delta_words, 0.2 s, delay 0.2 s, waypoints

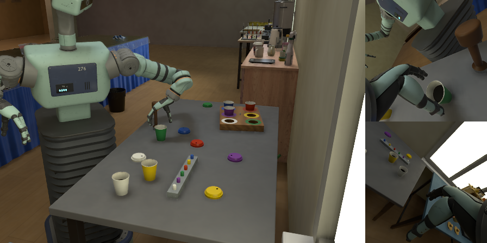R -474 360 841, 0 100 0, 88 0 -47, 81, tips 13 -10 103, 18 89 104, 3 90 105. L -95 491 1308, 0 100 0, 95 0 32, 76, tips 12 5 104, 20 -83 105, 6 -83 105. Base. Camera 575, 0 35 94, 100 0 0

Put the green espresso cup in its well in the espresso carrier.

R right 0 tipaway 0t500500500i500500500m500500500 L down 2 near 1 tipaway 0 close 1t501500500i500500500m500500500 B500500500
